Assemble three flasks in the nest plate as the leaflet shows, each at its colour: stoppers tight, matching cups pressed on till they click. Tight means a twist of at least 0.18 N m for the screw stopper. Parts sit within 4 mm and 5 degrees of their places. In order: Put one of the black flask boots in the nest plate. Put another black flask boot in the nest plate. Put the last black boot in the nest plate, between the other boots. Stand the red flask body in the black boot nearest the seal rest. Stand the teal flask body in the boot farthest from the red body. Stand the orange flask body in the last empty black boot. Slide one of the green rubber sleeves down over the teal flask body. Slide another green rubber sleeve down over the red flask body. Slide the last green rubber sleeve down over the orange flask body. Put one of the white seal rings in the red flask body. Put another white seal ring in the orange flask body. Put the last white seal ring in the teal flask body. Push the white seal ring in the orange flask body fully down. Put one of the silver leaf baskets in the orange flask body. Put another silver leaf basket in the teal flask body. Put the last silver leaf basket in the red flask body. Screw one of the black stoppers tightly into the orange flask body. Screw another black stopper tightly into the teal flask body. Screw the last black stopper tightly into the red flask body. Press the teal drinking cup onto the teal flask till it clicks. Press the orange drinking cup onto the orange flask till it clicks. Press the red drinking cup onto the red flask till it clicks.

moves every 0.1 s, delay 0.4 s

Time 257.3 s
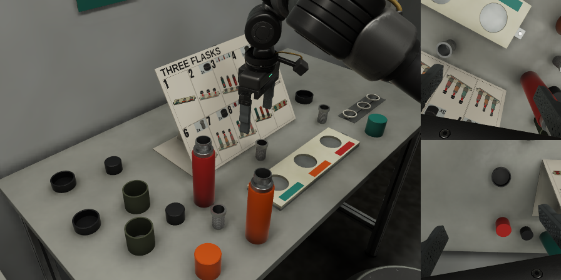C535 R585597562500600500449500414110e647527549 L527623451500600500449500414110e542543392

hold
R500498500 L500498500
R500493500e500493500 L500493500e500493500
R500485500e500485500 L500485500e500485500
R500478500e500478500 L500478500e500478500
R501473500e500476498 L501473500e501475500
R501471499e500475497 L501471500e502475500
R500474499e500477498 L500474500e501476500
R500477500e499478499 L500477500e500478500
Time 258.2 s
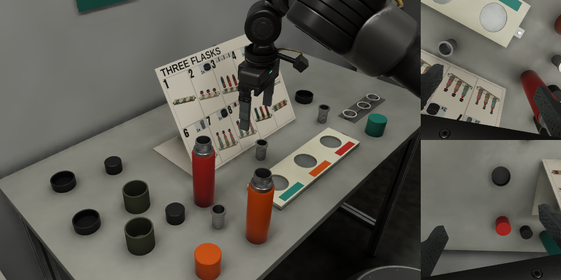C535 R584594562500600500449500414110e647522548 L527619451500600500449500414110e543538392

R500479500e499478500 L500479500e500478500
R500479500e500478500 L500479500e500478500
R500479500e500478501 L500479500e500479500
R500478500e500478500 L501477500e500478500
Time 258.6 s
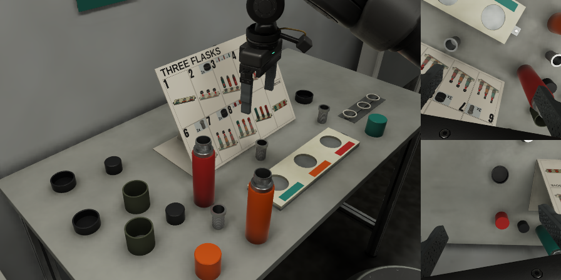C535 R585583562500600500449500414110e647513548 L527609451500600500449500414110e543528392

R500478500e500478500 L501478500e500478500
R500478500e500478500 L500479500e500478500
R500479500e500478501 L500480499e499479500
R500482500e501480504 L500482500e498480500
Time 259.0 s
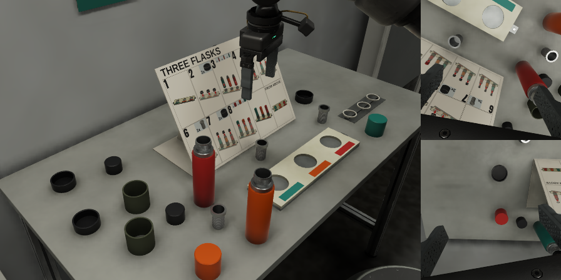C535 R585574562500600500449500414110e647504548 L527600451500600500449500414110e543519392

R500489500e501485505 L500488500e498485500
hold
hold
hold
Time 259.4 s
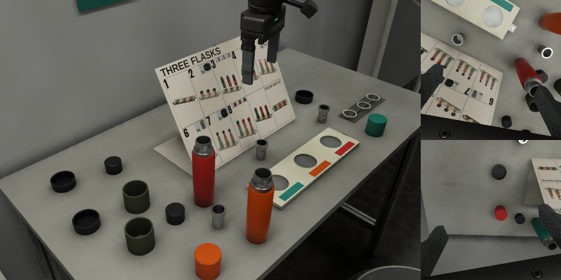C535 R584565562500600500449500414110e647495548 L527591451500600500449500414110e543511392

hold
hold
R500514498500496500468 L501499485500502500500e503493486
R500530497500492500500 L501499469500504500500e504490471
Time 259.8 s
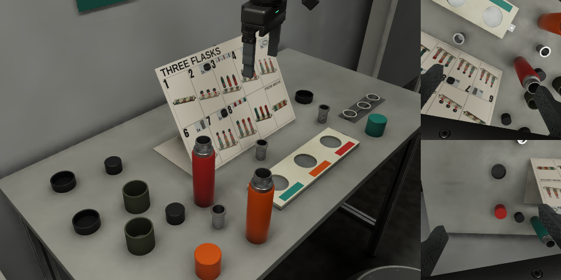C535 R584564562500600500449500414110e647494549 L527590451500600500449500414110e542509392

R499546496500489500500 L501499454500505500500e503493456
R498551495500487500500 L501500448500506500500e502499450
R498556494500486500500 L500500444500506500500e504502446
R497556494500485500500e493531521 L500500444500507500500e506503447
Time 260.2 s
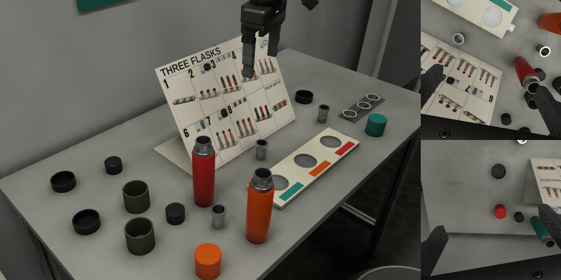C535 R584570562500600500454500411093e647496552 L527590446500600500447500415110e543507387

R498556495500485501500e491535521 L501499444500507500500e508505447
R498556496500486501500e489536519 L501499446500507500500e510507450
R499556495500486500500e488539517 L501500454499505499500
R498557495500485500500 L501500463499504499500
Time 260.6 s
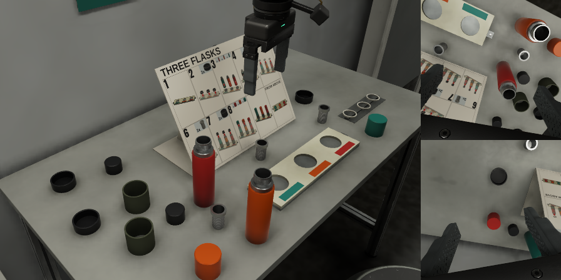C535 R583591560501600500471500404078e645506560 L527590425500600500440500420110e545507366

R498557495500485500500e488541512 L500500479
R497557496500486501500e488542510
R498556496500486501500
R498556496500486500500 L501499501
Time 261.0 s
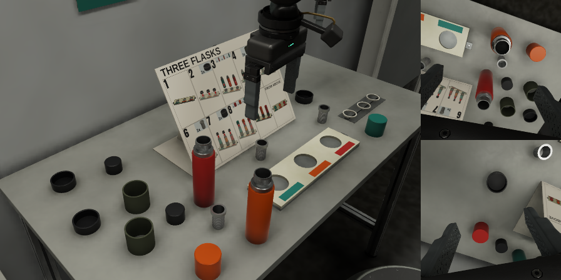C535 R583611558501600500488500401078e640522567 L528590407500600500434500425110e548510349

R499557495500486500500
R498554495500488501500
R499548497500491501500e494538502
R499537499500495500500
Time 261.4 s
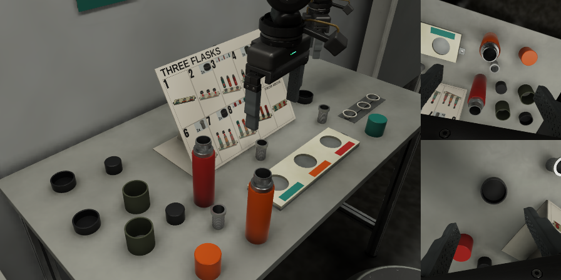C535 R582637556500600500511500401078e634538569 L528590404500600500433500426110e549511347

R500521500500498500500
hold
R500500499
hold
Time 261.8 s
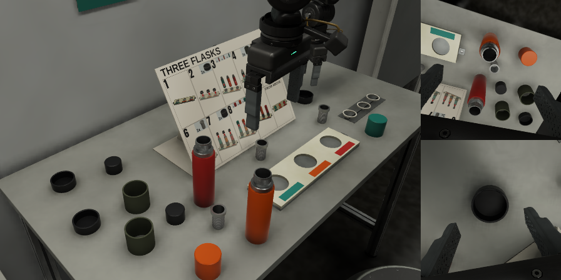C535 R581655555500600500524500403078e630552569 L528590403500600500433500426110e549511347

hold
R499511501
R499522502
R499526502
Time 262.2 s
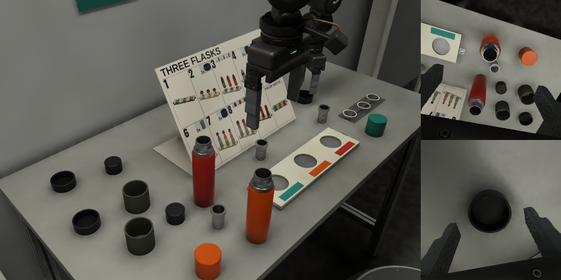C535 R581658554500600500525500403078e630554569 L528590404500600500433500426110e549511347

R500521501
R500511500
hold
R500500500
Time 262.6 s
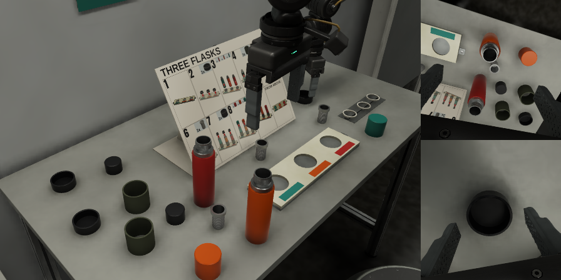C535 R581664555500600500525500403078e629559568 L528590404500600500433500426110e549511347

R501500500500499500477
hold
R500500500
hold
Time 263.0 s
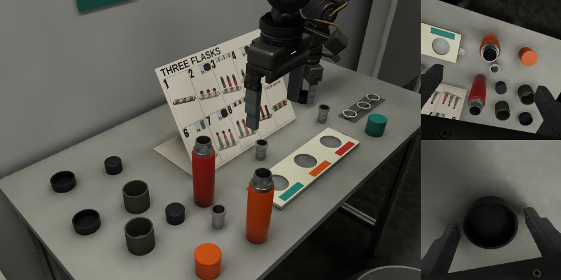C535 R581668555500600500524500403078e628561568 L528590404500600500433500426110e549511347

hold
hold
R500500500500500500494
hold
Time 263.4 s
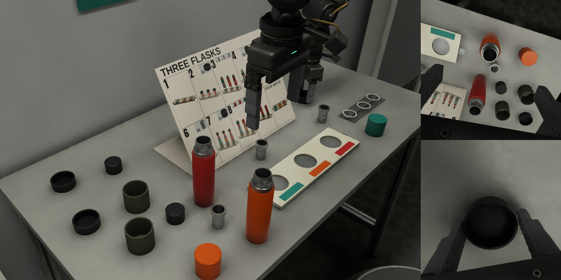C535 R581668555500600500525500403059e628561568 L528590404500600500433500426110e549511347

hold
R500485499
R500470497
R500456493e506467503
R501454485
R500463470
R499478455
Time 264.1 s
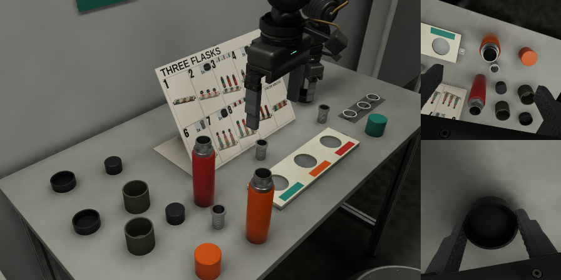C535 R580662555500600500525500403059e629557568 L528590404500600500433500426110e549511347

R499494446
R499501444e477501480
R499504444e475502477
R499503444
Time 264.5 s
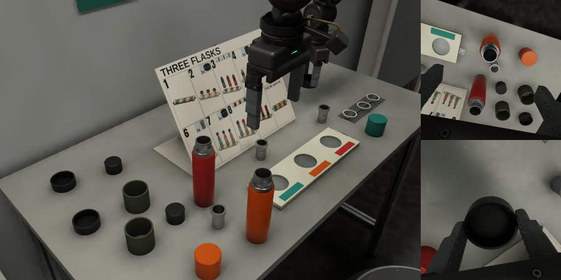C535 R580648541500600500525500403059e628547567 L528590404500600500433500426110e549511347

R500506444
R500509447
R499511454
R499511465
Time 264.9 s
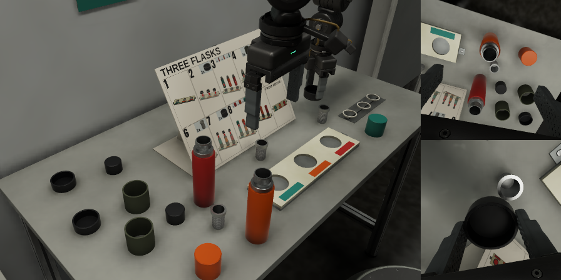C535 R580649519500600500525500403059e618548557 L528590404500600500433500426110e549511347

R499507480
hold
R501500500
hold
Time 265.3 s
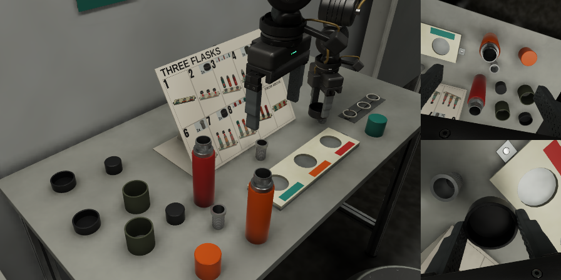C535 R580653502500600500525500403059e610553547 L528590403500600500433500426110e549511347

hold
R507505488e496500495
R513509478
R515511474
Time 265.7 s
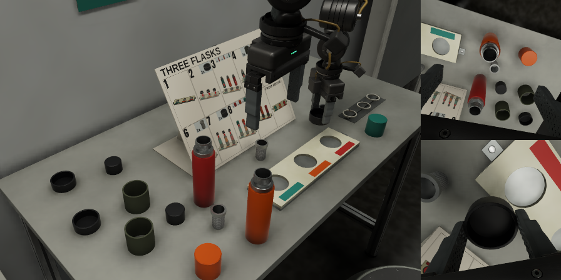C535 R580653501500600500525500403059e609554546 L528590404500600500433500426110e549511347

R513510478
R510510484
R508510488
R504510492
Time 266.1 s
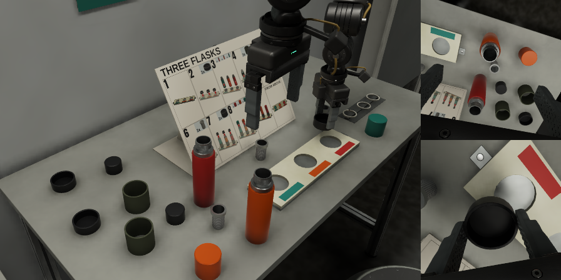C535 R584656495500600500525500403059e606556542 L528590404500600500433500426110e549511347

R503510495
R501509498
R500507500
R500508500
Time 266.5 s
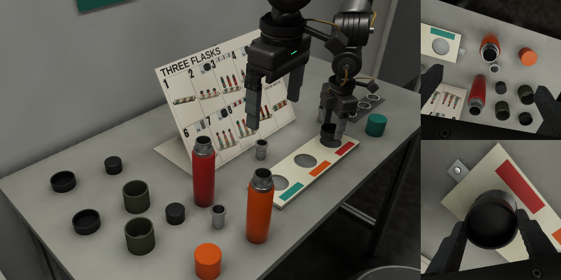C535 R587660489500600500525500403059e604560539 L528590404500600500433500426110e549511347

R501509500
R501507500
hold
hold
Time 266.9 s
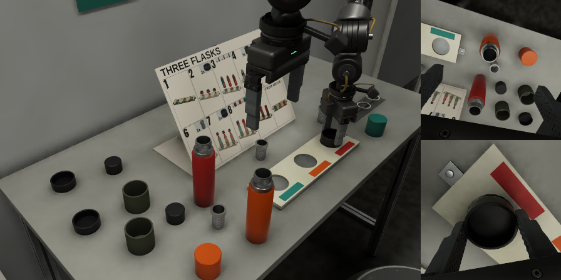C535 R587664489500600500525500403059e604563538 L528590404500600500433500426110e549511347

hold
R500500500500500500514
hold
hold
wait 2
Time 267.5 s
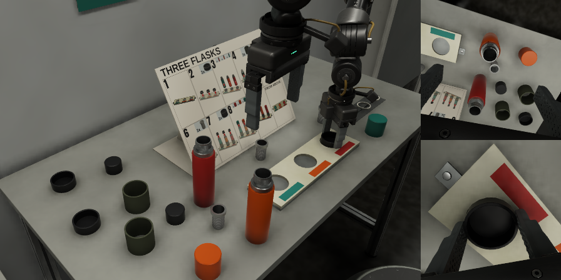C535 R587666489500600500525500403059e604565538 L528590404500600500433500426110e549511347

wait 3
R503485505 L487500497501511504468
R506471512e507474513 L474500494503523507500e501502496
R511463524e514466525 L462499491503534511500e502506488
R516465533e522468533 L456499490502539513500e502509486
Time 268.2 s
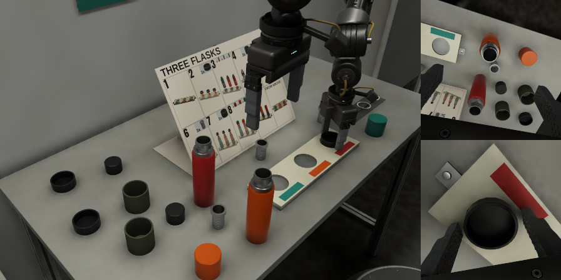C535 R587666489500600500525500403073e604565538 L528590404500600500433500426110e549511347

R520466541e529470539 L452499489500542515500e502511486
R521469544e534472540 L451499489499542516500e502510487
R522470545e538473539 L451498489497542517500e499515486
R522470545e541474537 L451499489495541518500e497519486
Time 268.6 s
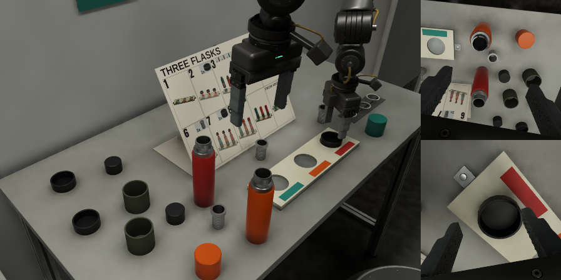C535 R591653497500600500525500403073e609553547 L514590401489599506409492458078e549513343

R521470544e544476534 L452499489493540519500e495522487
R522471544e547477532 L451499488492539520500e495525487
R522471544e550478529 L451498488490539521500e495527488
R522471544e552480526 L451498489489538521500e495525490
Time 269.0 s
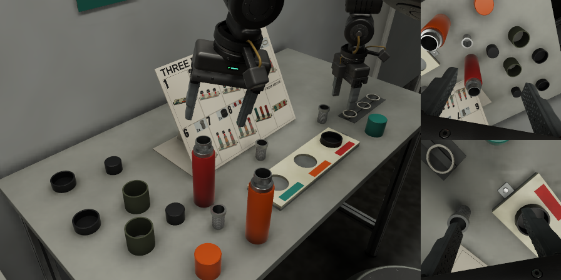C535 R598642513500600500525500403073e624542562 L498589397475596512404474507078e549518338

R521470545e554481523 L451497489487537522500e495523492
R521470545 L452497488486535522500e497519493
R521470544 L459498489487530520500
R522470544 L468498492489523516500
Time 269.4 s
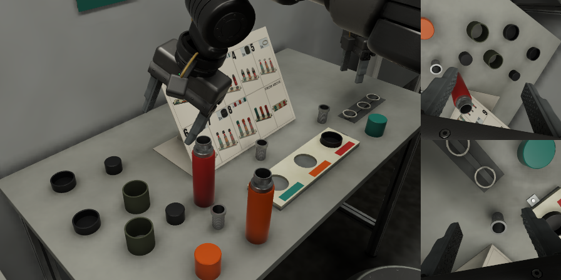C535 R608629532500600500525500403073e644534574 L476589392458588520437455563078e547528334

R522470545e549483506 L481499496493513510500
R521471544e545482502 L493499499497505505500
R518475538e536486500
R515480530e528491500
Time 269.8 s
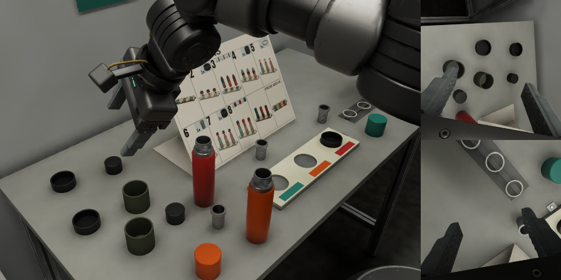C535 R615618548500600500526500403073e666528581 L461588388447581526477457587078e546533332

R508488517e515493499
R502496506501501500500e505496499
R500500501
hold
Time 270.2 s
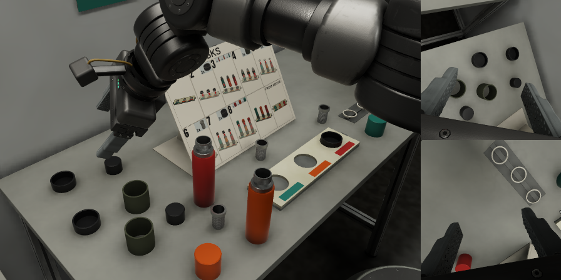C535 R624607565500600499526500403073e681523582 L458588388444578527486460590078e546534332

hold
B504500496
B516500485
B532499469
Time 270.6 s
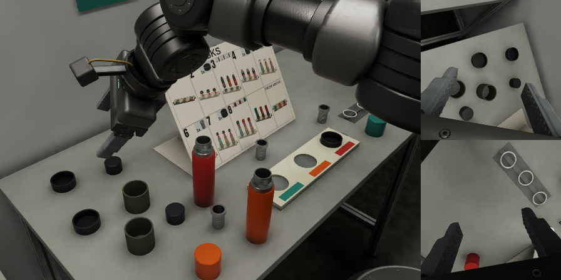C535 R625606567500600500525500403073e683522581 L458588388444578527486459590078e546534332

L495502505 B546498456
R496504506 L494504508 B553498450
B552498452
B543498458
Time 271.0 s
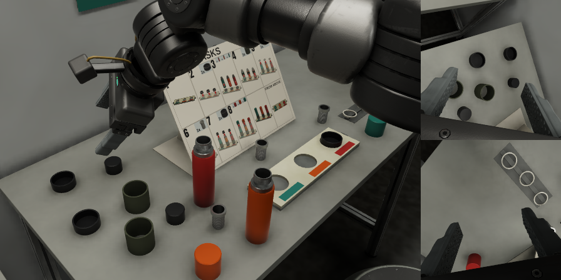C535 R627605571499600501521501402073e684522584 L452587398444578529490459591078e537534340

B530499470
L505495494
R502497495 L503497493
hold
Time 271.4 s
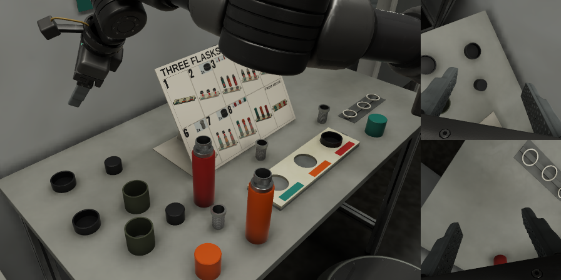C535 R628606590500600500507500400073e688522592 L431589443450579536503460592078e509534372

hold
hold
hold
hold
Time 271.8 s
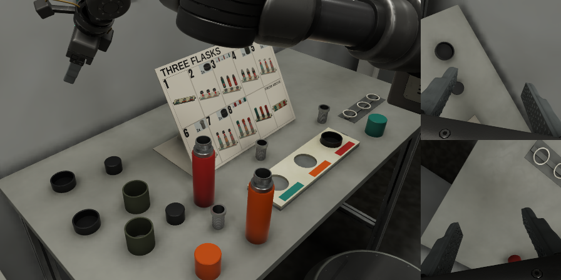C535 R629606591500600500505500400073e688522594 L430588448450578537504460591078e505534376

hold
R500499498
hold
hold
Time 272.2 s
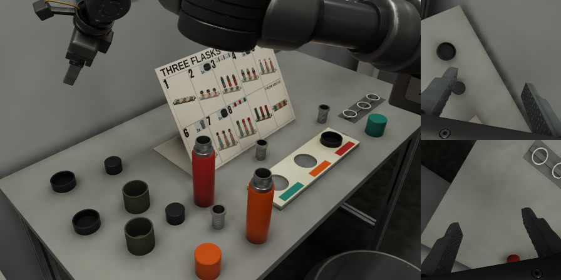C535 R629606591500600500505500400073e688522594 L429588449450578537505460591078e505534376

L495514501499503503500e497513498
L490530500497507506500
L485545498496510508500
L482551499495512510500
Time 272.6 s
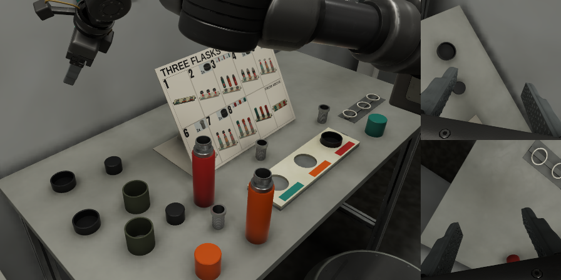C535 R629605591500600500505500400073e688522594 L430588448450578537504459591078e505534376

L481555499495512511500
L481555500494512511500e494530505
L482554500494512511500
L482554500494512511500
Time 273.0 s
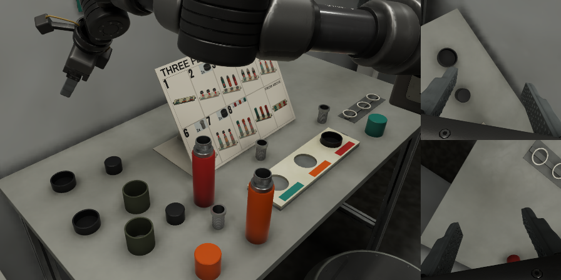C535 R629606591500600500505500400073e688522594 L425600448448576539517464592078e503543376

L482554500495511512500
L481554500494511512500
L482554500494511512500
L482552501494511512500
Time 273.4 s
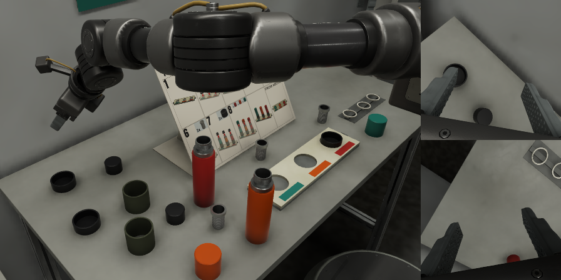C535 R629606591500600500505500400073e688522594 L417625448443571542539477589078e500554380

L485547500494509511500
L488536500495507509500
L494521501498505505500
L498508501
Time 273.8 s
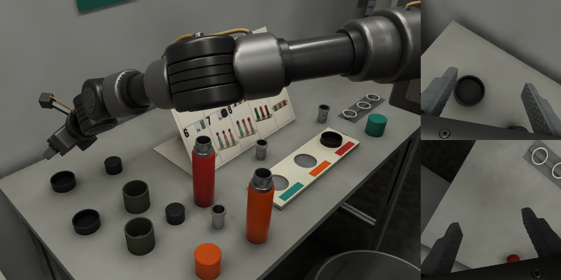C535 R629606591500600500505500400073e688522594 L410644448440566545552490585078e498568389

L500500500500500501500
hold
hold
hold
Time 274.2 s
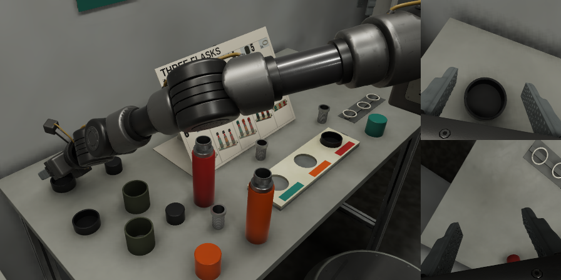C535 R629606591500600500505500400073e688522594 L406657448438563547560500580078e498578395

L500511501
L501521501
L502526501
L500520500
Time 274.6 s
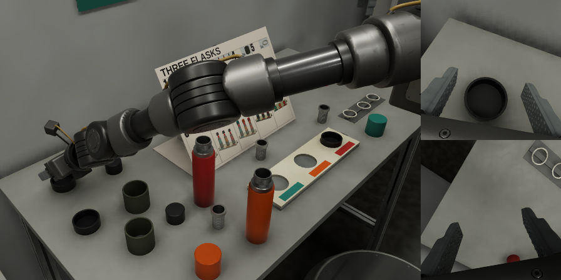C535 R629606591500600500505500400073e688522594 L406657448437562547560500580078e498578395

L500511500
L500504500500500500500
hold
L501499500500500500477
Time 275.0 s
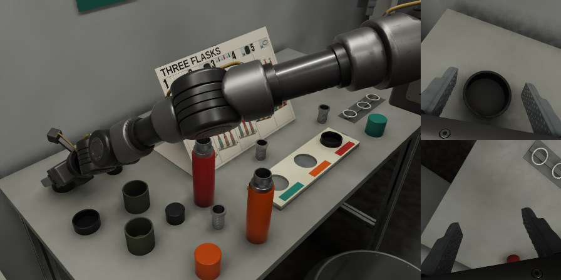C535 R629606591500600500505500400073e688522594 L406664448437562547560500580078e499585399

hold
hold
hold
hold
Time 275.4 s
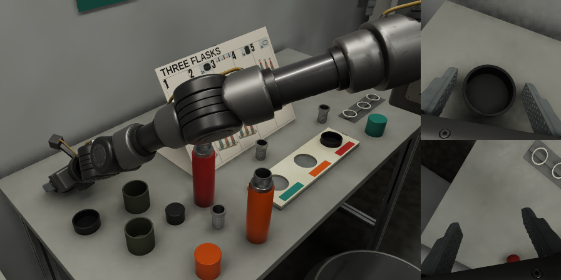C535 R629606591500600500505500400073e688522594 L406666448438562547560500580078e499586400

hold
L500500500500500500494
hold
hold
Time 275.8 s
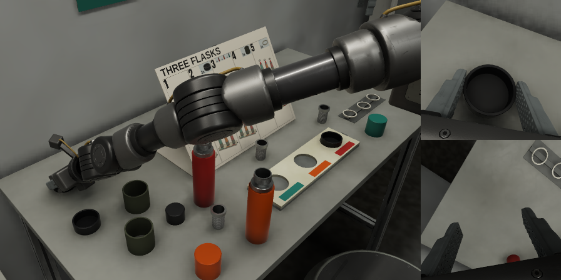C535 R629606591500600500505500400073e688522594 L406666448437562547560500580059e499586400

L507486503498503499500
L516472506496505498500
L529462509493509497500e497455466
L541462512491513496500
L547461513491516495500
L548463513491517494500
L549465512491518494500e505472477
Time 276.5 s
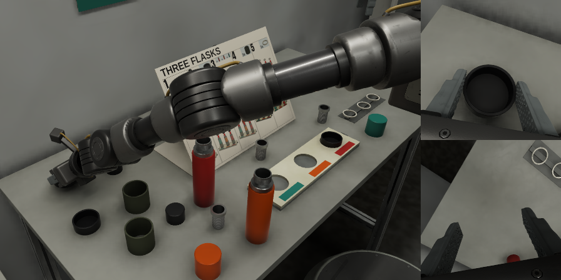C535 R629606591500600500505500400073e688522594 L410659450440565547563502577059e498575392

L549464511492518495500
L550462509493519495500
L550462508494519495500
L550462507494519495500
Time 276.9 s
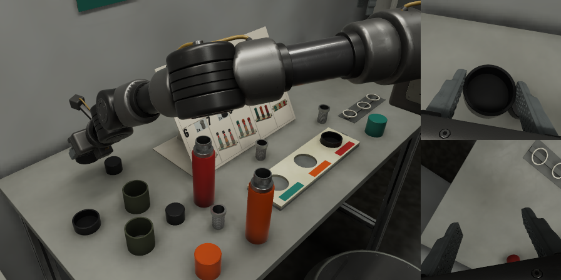C535 R629606591500600500505500400073e688522594 L428644455454574550578507562059e500561381

L550463506495519495500
L550462505496520495500
L551464503497521495500
L556473501498523495500
